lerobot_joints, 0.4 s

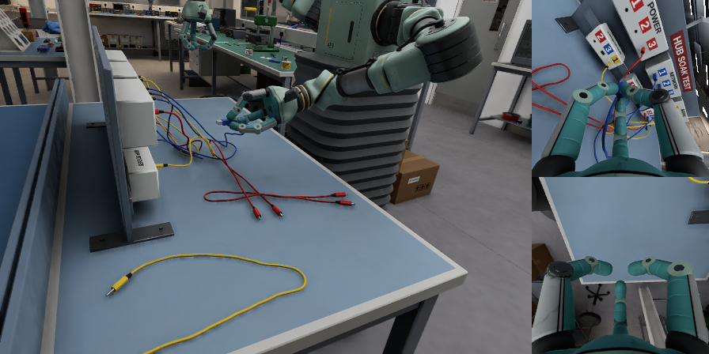R joints 122 40 -120 98 -96 95 -127, 506 -241 230, 0 -1 -100, 84 -54 0, 26, tips 0 -21 132, 18 10 132, -18 11 133. L joints 87 58 -121 130 8 -84 -46, 564 267 149, 96 -4 -27, 26 -3 96, 8, tips 0 9 145, 11 -6 147, -13 -7 146. Torso joints 401. Base. Camera 828 945 384, -42 -79 -46, -90 43 8
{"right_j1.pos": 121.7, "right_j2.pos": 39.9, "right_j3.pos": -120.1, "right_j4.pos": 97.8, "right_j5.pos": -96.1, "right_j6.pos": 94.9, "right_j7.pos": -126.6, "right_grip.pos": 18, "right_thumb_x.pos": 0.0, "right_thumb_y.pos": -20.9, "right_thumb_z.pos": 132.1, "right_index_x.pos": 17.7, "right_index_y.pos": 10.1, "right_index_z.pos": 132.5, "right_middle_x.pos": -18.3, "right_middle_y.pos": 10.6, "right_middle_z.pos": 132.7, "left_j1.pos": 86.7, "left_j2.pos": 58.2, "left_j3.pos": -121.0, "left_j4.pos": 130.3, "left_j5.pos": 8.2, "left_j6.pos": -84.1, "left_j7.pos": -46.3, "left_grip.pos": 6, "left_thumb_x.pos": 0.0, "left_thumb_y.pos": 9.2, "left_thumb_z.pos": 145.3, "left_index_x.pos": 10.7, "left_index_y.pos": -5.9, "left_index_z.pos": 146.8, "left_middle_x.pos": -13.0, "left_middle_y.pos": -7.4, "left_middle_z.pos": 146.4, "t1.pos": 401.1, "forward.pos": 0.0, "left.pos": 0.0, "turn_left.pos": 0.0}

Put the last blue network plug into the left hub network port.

{"right_j1.pos": 121.6, "right_j2.pos": 39.7, "right_j3.pos": -120.1, "right_j4.pos": 97.5, "right_j5.pos": -96.1, "right_j6.pos": 94.8, "right_j7.pos": -126.5, "right_grip.pos": 18, "right_thumb_x.pos": 0.0, "right_thumb_y.pos": -20.9, "right_thumb_z.pos": 132.1, "right_index_x.pos": 17.6, "right_index_y.pos": 9.8, "right_index_z.pos": 132.1, "right_middle_x.pos": -18.3, "right_middle_y.pos": 10.5, "right_middle_z.pos": 132.8, "left_j1.pos": 82.8, "left_j2.pos": 54.5, "left_j3.pos": -123.1, "left_j4.pos": 110.1, "left_j5.pos": -3.2, "left_j6.pos": -67.7, "left_j7.pos": -42.4, "left_grip.pos": 0, "left_thumb_x.pos": 0.0, "left_thumb_y.pos": -1.4, "left_thumb_z.pos": 139.4, "left_index_x.pos": -9.8, "left_index_y.pos": 2.1, "left_index_z.pos": 134.7, "left_middle_x.pos": 7.8, "left_middle_y.pos": 0.1, "left_middle_z.pos": 134.4, "t1.pos": 402.5, "forward.pos": 0.0, "left.pos": 0.0, "turn_left.pos": 0.0}
